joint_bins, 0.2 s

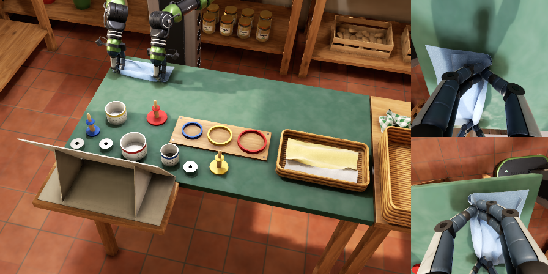R joints -27 -16 108 -20 -56 -148, 398 -97 19, 1 0 -100, -100 -1 -1, 0, tips 0 -13 147, 12 3 147, -12 3 148. L joints -28 -15 107 -22 -57 -145, 402 87 18, 1 0 -100, 100 1 1, 0, tips 0 11 146, 12 -1 146, -12 -2 147. Torso joints 748. Base. Camera 1644 569 1187, -63 -14 -76, -24 97 1

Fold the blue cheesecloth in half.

128 128 128 128 128 128 0 128 143 116 128 116 120 128 116 119 128 128 128 128 128 128 0 128 116 118 128 138 121 128 138 121 128 128 128 128
